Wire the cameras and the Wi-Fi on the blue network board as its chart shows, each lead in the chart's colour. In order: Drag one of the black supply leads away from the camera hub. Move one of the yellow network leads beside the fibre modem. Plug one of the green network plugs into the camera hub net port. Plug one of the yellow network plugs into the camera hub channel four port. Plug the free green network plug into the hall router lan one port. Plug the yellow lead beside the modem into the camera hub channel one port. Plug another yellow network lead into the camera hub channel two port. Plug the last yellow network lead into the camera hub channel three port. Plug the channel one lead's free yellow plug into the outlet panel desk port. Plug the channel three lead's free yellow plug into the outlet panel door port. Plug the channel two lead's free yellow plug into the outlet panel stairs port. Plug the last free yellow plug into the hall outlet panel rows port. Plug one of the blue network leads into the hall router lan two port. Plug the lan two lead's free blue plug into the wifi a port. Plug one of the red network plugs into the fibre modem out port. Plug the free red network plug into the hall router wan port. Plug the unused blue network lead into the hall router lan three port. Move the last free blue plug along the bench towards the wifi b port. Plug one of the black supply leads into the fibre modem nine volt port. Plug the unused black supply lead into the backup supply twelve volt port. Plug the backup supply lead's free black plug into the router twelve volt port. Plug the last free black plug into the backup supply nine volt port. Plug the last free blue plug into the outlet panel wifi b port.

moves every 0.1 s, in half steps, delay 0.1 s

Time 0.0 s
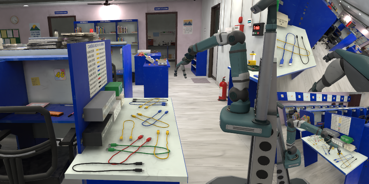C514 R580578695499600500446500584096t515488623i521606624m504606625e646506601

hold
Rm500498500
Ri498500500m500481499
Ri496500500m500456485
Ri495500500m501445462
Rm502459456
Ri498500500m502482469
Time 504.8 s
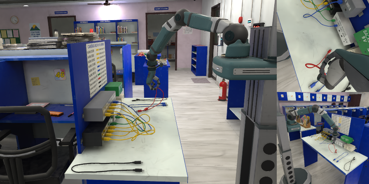C514 R533594649556580522425560472000t518538607i520552608m507545563e565477598

R541566523500508500500
R541566523500508500500
R539568524502508500500
R537568522502510502500
R537566522500508500500
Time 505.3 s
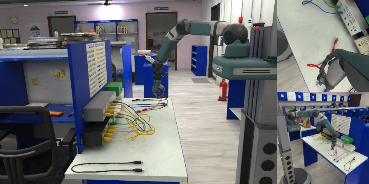C514 R543612655558580517423560478000t518538607i520551608m507545563e569490604

R535560520500508500500
R532554518500508500500
R528546517502506500500
R526542515502506500500
R524538513
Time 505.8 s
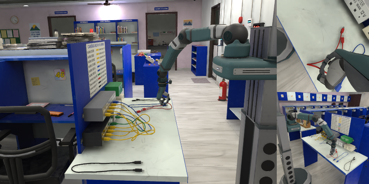C514 R551626660559580513422560483000t518538607i520552608m507545563e573503608

R517528510500504500500
R513518507
hold
hold
hold
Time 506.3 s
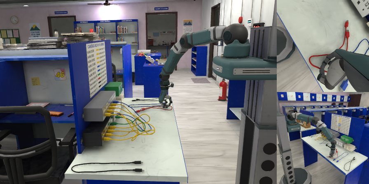C514 R554630661559580512422560484000t518538607i520551608m507545563e575508609

hold
hold
hold
R498498500
hold
hold
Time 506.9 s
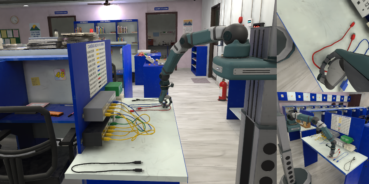C514 R554630661559580512422560484000t518538607i520551608m507545563e575508609

hold
Rt500503499i499497498m500500501
Rt499490506i497512505m500499505
Rt497476508i495528508m499501508
Rt497475507i497528507m499499509
Rt497484503i498522503m500499507
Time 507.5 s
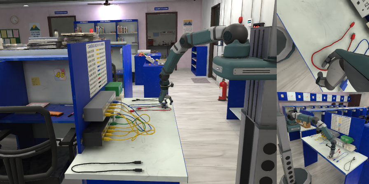C514 R554629661559580512422560484017t516523614i517566614m506545569e575508609

Rt498491501i498520502m500499504
R500508498500500500500t499495501i498519501
Ri498520501
Ri498521501
Rt501500500i498522501
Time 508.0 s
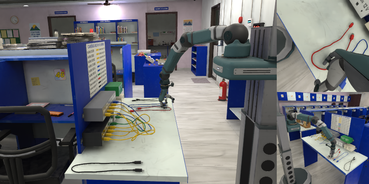C514 R554628662559580513421560485036t514509616i516576615m506543574e575506609

Ri498524500
Rt501500500i498525500
Ri498526500
Ri498527500
R500510498i497528500
R500504496i497529499
R500492496i497528498
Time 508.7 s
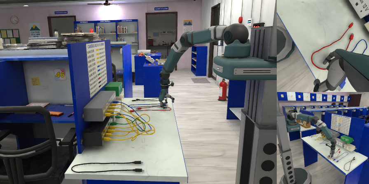C514 R554628662559580513421560485038t515509616i516581616m506543574e575505609

R498480498i498526497
R500468498
R500462498i500509499
R500464498i501488502
R500472500i501480503
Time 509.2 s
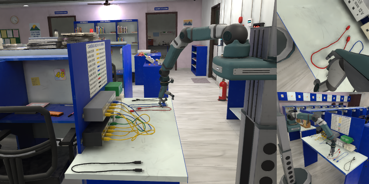C514 R554620661559580512421560485051t515509616i513607614m506543574e575497609

R500484500i501481502
Ri501489500
hold
hold
R496486500504512502500t501504494i501493491
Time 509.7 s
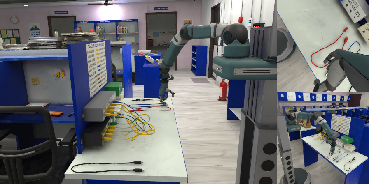C514 R554617661559580512422560485040t515509616i515585616m506543574e575495609

R486474502509526505500t502512490i502488491
R464464502516544512500t502511492i502489493
R440464503520556518500t501508496i500499499
R412474504521566526500t500501498i500498499m500500499
R394486504520570532500t500502500i500497500m500500501
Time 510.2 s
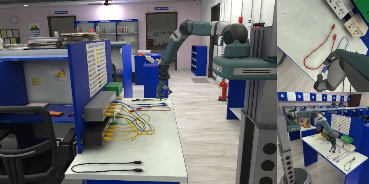C514 R545610662553585502416551519022t517521607i517574608m506543574e572486606

R384494504517570538500m500500501
R380498504513568543500t500502500m500500501
R390510503510568547500t500500499
R404524503506568552500t500502499i500497499m500500498
R430548500504564554500t500499500i500499500m500500499
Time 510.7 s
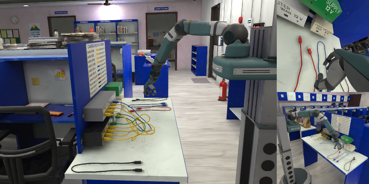C514 R515611662516598490434519572019t517523606i517570608m506543575e564491601

R456566499502560552500t500502500i500497499m500500498
R479566496499546542500t500500501i500501501m500500501
R492550499499530528500
R498528498500514514500
R502512498501506506500i500501500
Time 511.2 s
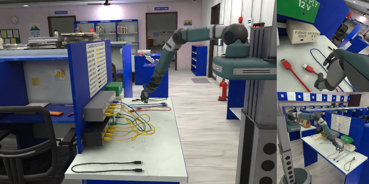C514 R505624663477597491465501594018t517524607i517569608m506543574e563503601

hold
hold
hold
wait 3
R500502500
hold
